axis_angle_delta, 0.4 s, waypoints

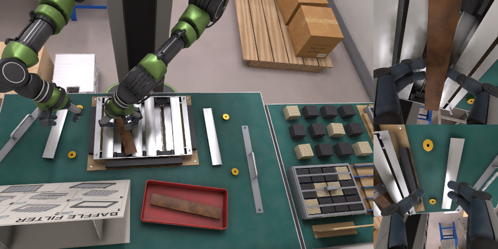R 372 -246 95, 1 0 -100, 0 -100 0, 46, tips 0 -32 145, 12 31 146, -12 31 147. L 365 -68 34, 1 1 -100, 29 -96 -1, 34, tips 0 27 129, 12 -24 131, -12 -24 130. Base. Camera 787 3 877, -44 16 -88, 9 99 14

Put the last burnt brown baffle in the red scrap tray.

right position: 0.0 0.0 0.0; gripper: 4.6; thumb: 0.0 0.0 0.0; index: 0.0 0.0 0.0; middle: 0.0 0.0 0.0
left position: 0.0 0.0 0.5; gripper: 1.7; thumb: 0.0 -1.0 -0.4; index: 0.0 0.7 -0.3; middle: 0.0 0.5 -0.2
base: 0.0 0.0 0.0
